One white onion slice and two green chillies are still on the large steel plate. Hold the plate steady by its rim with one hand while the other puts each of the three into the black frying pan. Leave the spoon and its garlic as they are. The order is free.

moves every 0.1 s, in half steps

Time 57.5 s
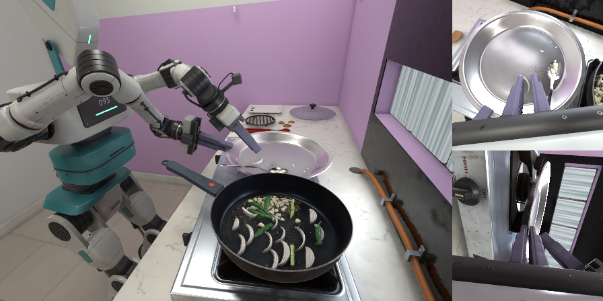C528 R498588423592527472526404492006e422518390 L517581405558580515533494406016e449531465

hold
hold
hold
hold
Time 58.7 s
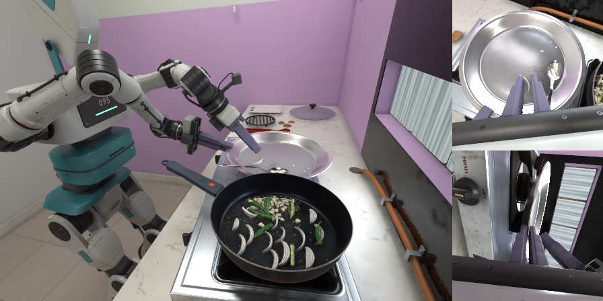C528 R498588423592527472526404492006e422518390 L517581405558580515533494406016e449531465

hold
hold
hold
hold
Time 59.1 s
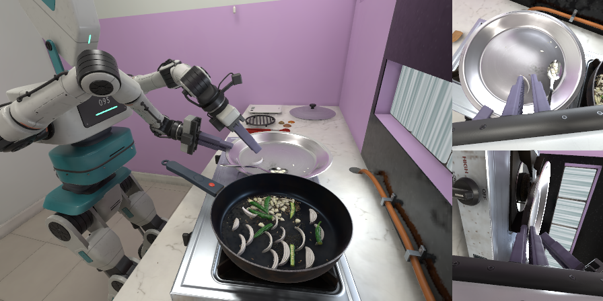C528 R498588423592527472526404492006e422518390 L517581405558580515533494406016e449531465

hold
hold
hold
hold
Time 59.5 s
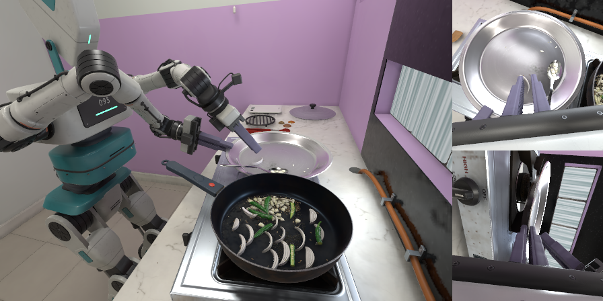C528 R498588423592527472526404492006e422518390 L517581405558580515533494406016e449531465

hold
hold
hold
hold
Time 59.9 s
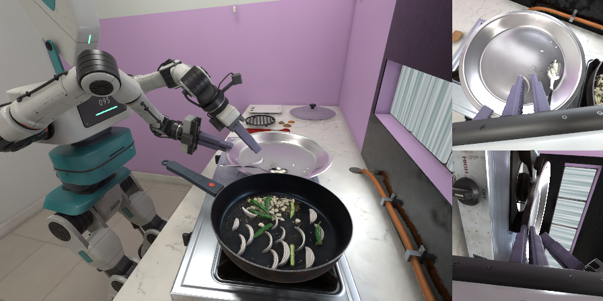C528 R498588423592527472526404492006e422518390 L517581405558580515533494406016e449531465

hold
hold
hold
hold
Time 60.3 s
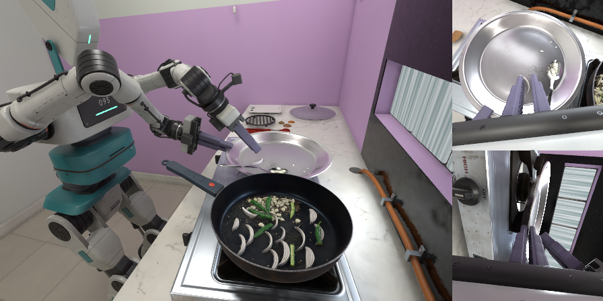C528 R498588423592527472526404492006e422518390 L517581405558580515533494406016e449531465

hold
hold
hold
hold
